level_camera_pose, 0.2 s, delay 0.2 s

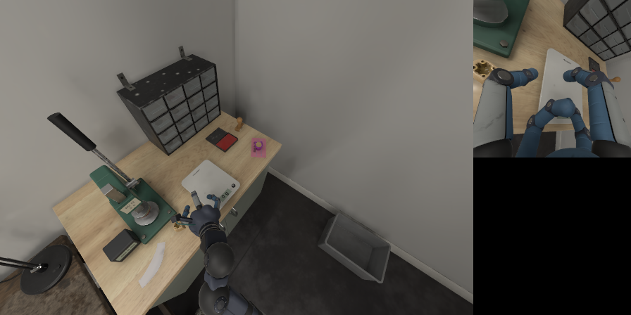R -140 591 196, -40 57 72, 88 0 48, 67, tips 0 -42 147, 36 0 147, 0 41 147, 21 0 94. Base. Head -52 56. Camera 807, 0 83 56, 100 0 0
R465648299460557572588500548067t500500500i500500500m500500500r500500500 B500500500 E500500

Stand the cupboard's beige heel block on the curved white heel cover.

R450649281450556566580500561067t500499500 E499501
